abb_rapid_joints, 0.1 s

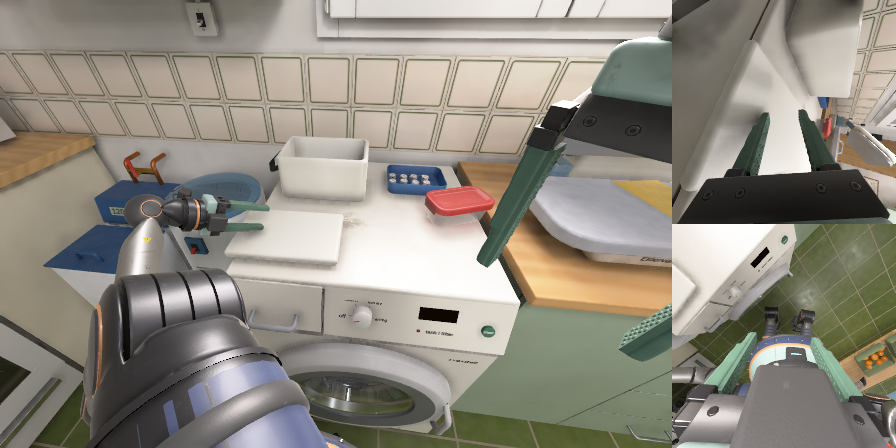R joints 142 2 -90 81 141 -98 83, 279 54 294, 0 0 -100, 0 -100 0, 80. L joints -30 23 83 116 -92 82 48, 248 566 54, 88 0 -48, 48 0 88, 42. Torso joints 269. Camera 92 65 440, 47 61 -64, 79 -62 0
T_ROB_R: MoveAbsJ [141.6,1.9,-90.3,81.4,141.2,-97.9,83.2], vmax, fine, tool0;
T_ROB_R: g_MoveTo 80.0;
T_ROB_L: MoveAbsJ [-30.1,22.7,83.0,115.7,-92.1,82.3,48.4], vmax, fine, tool0;
T_ROB_L: g_MoveTo 41.9;
Set_torso [269.3];

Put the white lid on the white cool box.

T_ROB_R: MoveAbsJ [141.6,1.5,-90.4,80.8,141.2,-98.2,83.1], vmax, fine, tool0;
T_ROB_L: MoveAbsJ [-30.9,23.4,83.8,113.1,-91.9,83.3,46.7], vmax, fine, tool0;
T_ROB_L: g_MoveTo 44.7;
